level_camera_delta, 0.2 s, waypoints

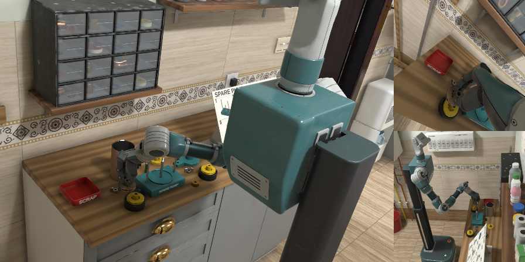R -104 771 1057, 1 100 1, -68 -1 74, 10, tips 15 33 124, 24 56 126, 7 59 125, -10 43 56, -22 42 51. Base. Camera 1721, 7 47 88, 99 -15 0

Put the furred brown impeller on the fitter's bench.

R463537491499499501490t501515495i498492497m499493497r500500500l500500500 B500500500
